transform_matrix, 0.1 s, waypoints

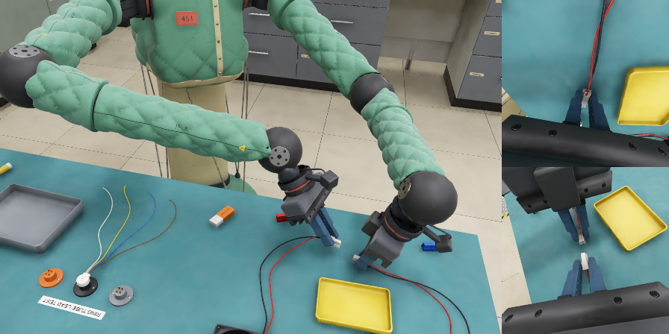R 927 78 892, 45 39 -81, 66 -75 0, 13. L 982 127 866, -25 -22 -94, 66 -75 0, 13. Camera 1411 -251 1495, -76 25 -61, 31 95 1
right matrix: 0.606 0.659 0.445 0.927 0.530 -0.752 0.391 0.078 0.593 -0.001 -0.805 0.892; gripper: 0.013
left matrix: 0.704 0.663 -0.255 0.982 0.624 -0.748 -0.225 0.127 -0.340 -0.001 -0.940 0.866; gripper: 0.013

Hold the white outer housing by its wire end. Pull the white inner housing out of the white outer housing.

right matrix: 0.607 0.659 0.444 0.926 0.530 -0.752 0.390 0.077 0.592 -0.001 -0.806 0.897; gripper: 0.000
left matrix: 0.704 0.663 -0.255 0.983 0.624 -0.749 -0.225 0.128 -0.340 0.000 -0.940 0.865; gripper: 0.000
